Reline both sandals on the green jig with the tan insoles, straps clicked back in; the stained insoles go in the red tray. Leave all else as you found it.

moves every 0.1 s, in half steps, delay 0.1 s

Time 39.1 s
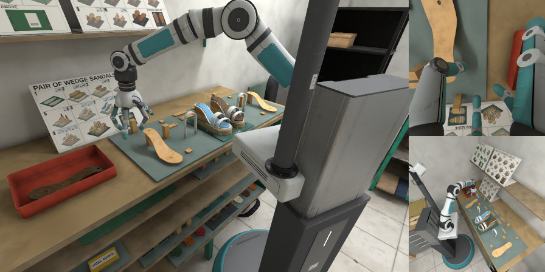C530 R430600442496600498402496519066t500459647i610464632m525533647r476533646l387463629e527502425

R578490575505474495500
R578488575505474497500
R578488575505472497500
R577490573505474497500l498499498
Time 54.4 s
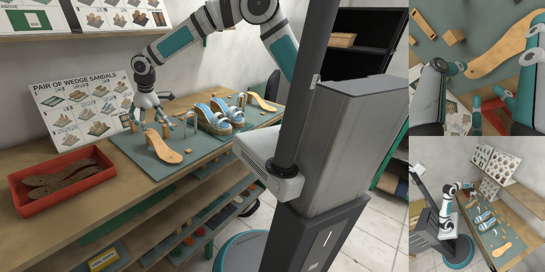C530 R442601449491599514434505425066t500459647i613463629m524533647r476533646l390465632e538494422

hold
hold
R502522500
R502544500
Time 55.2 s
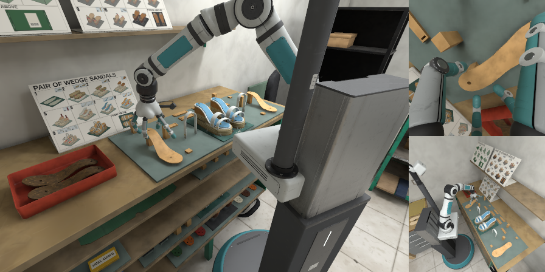C530 R442612450491599515434505425066t500459647i613463629m524533647r476533646l390465632e534496423

hold
hold
hold
R504498499t500504500m498497500r502498500l497499497
Rt500505500m497496500r503496500
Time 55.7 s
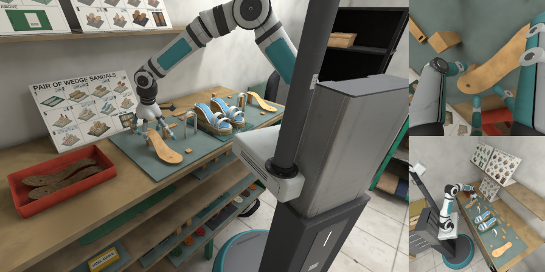C530 R442613450491599514435505425065t500459647i613463629m524533647r476533646l390465632e533497424

Rt500505500
Rt500505500m497496500r503496500
Rt500505500m497496500r503496500
Rt500505500m497496500r503496500
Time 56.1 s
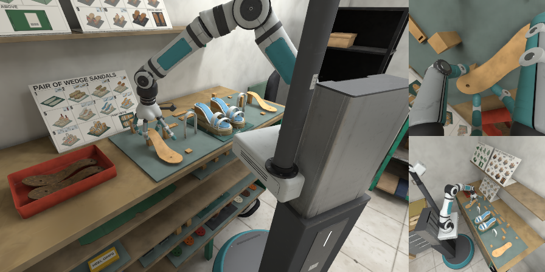C530 R443613450491599514435505425055t500465647i613463629m521529647r479529646l390464632e533497423

Rt500500499m500500499r503496500
Rt500499500m501500500r503496500
Rt500503499m499498499r501500500
Rt500509498i499501501m496494499r502498499l499499499
Rt500513496i496502504m494491497r504494497l502500501
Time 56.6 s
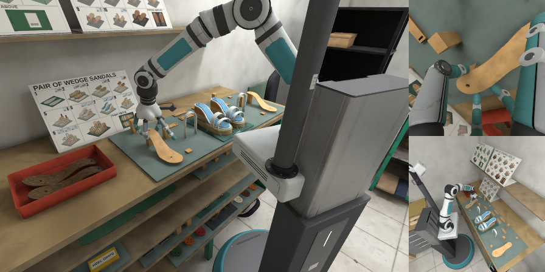C530 R443613450491599514434505425051t500466647i613463629m521528647r482526647l390464632e533497424

Rt500514495i493502506m493490496r505491496l505501504
Ri492502506m494489496l507502505
Ri493502506r505490496l506502505
R502482500i494502505l506502505
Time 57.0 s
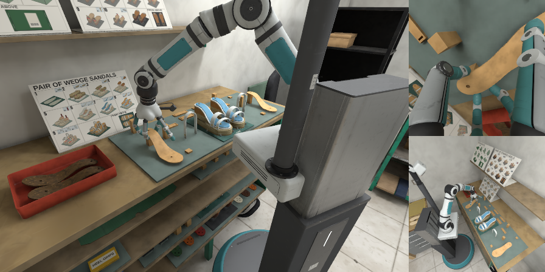C530 R443613450491599514435505425048t500468647i606466635m519528646r482526646l394465635e533497423

R502454502500500502500i494502504m496489496r504490496l506502504
R503428512503500503500i496501503l506502504
R501410524505502505500i498501501l503501502
R500402537508502507500l504502503
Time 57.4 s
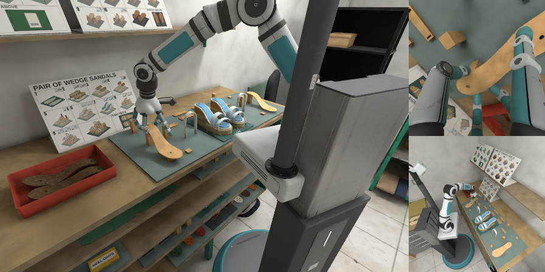C530 R442605451490598515434505425048t500468647i598468641m519527647r483525646l401468640e537494423

R501400543510502508500
R508406547508502509500r503490496l502501501
R516414556508502509500
R529426567510502506500
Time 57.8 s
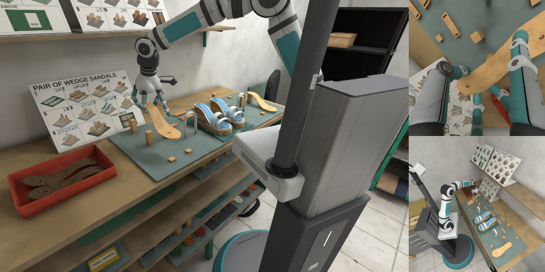C530 R443582462484596522433505426048t500468647i595469643m519527646r483525646l405469643e548488423

R541438575508502507500m496489496l501500500
R550454579508500507500r502490497l503501501
R557468582507500505500
R561480583505500505500l504501502
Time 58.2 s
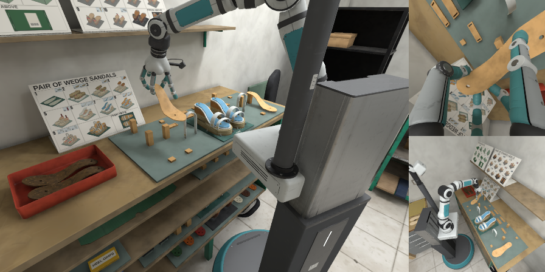C530 R451570479479594527432506427048t500468647i595469643m519527647r482525646l407470643e557484425

R563484585505500505500l504501502
R565486584505500503500
R565486582505500503500
R567490582507502505500
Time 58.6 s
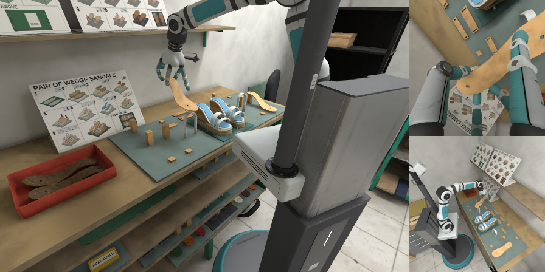C530 R462567496476593529432506427048t500468647i595469643m519527646r482525646l410471645e562483427

R568494579507502505500
R572510570508500507500
R575534553510500508500
R568546532510500506500m497488496r502489496
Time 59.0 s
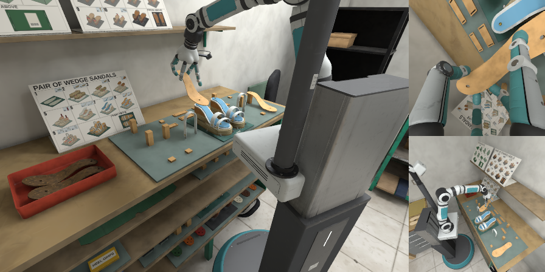C530 R476567514472590534432506427048t500468647i595469643m519527646r482525646l411471645e568482429

R552544513507500505500
R533532503505500503500
R516514501
hold
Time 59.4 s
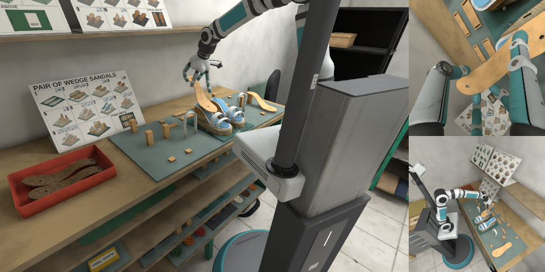C530 R487576519468587538432507427048t500468647i595469643m519527646r482524646l411471645e572481428

R504498499500502500500
R503498497
hold
hold
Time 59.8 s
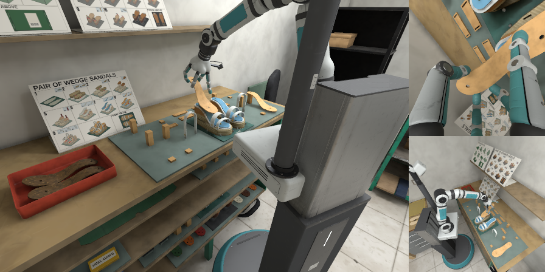C530 R488577519469587539431507428048t500468647i595469643m519527646r482524646l411471645e572481428

R513516485500498500500
R523534473500498502500
R525534472
R520528479498500498500
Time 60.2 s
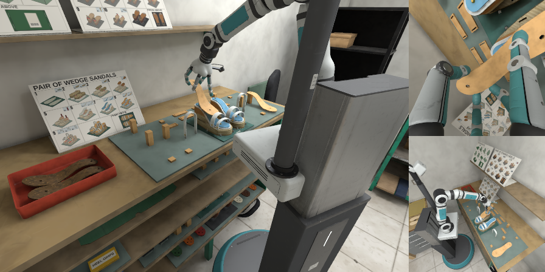C530 R490581516468587538432507427048t500468647i595469643m519527646r482524646l411471645e573480426

R514528487492500491500
R509528494487500488500
R508528498487500486500m498488496r501490497
R510526498487500486500
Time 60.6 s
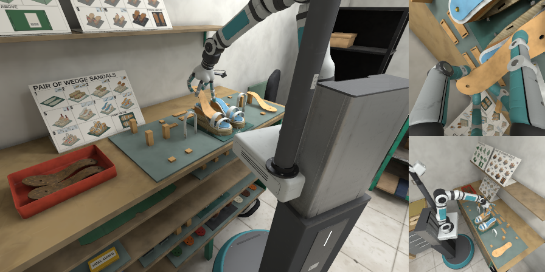C530 R493587513472590534432507427048t500468647i595469643m519527646r482524646l411471645e572481428

R511526494487500488500
R512526491485500489500
R510526492485500487500
R509528494485500487500
